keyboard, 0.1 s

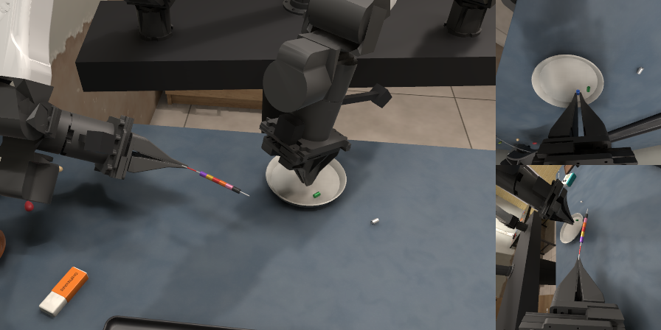R -91 454 467, 85 49 18, -27 71 -65, 0. L 91 497 485, -23 96 -18, 64 1 -77, 5. Camera 525, 0 70 72, 100 -1 0

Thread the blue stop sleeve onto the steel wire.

L> f4 w3 x5
